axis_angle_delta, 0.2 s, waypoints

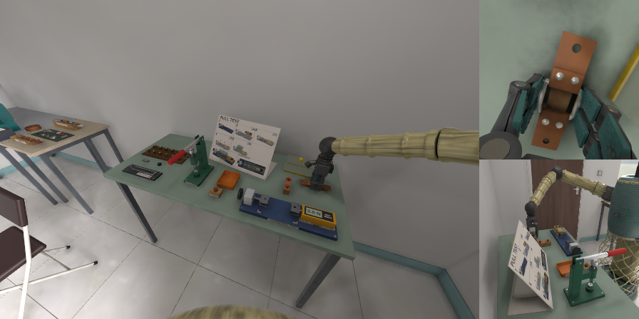R 821 -291 28, 0 0 -100, 98 -20 0, 52. Base. Camera 137 13 626, 81 13 -57, 16 -99 0

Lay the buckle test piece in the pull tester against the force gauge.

position: 0.0 0.0 0.0; gripper: 4.4
base: 0.0 0.0 0.0
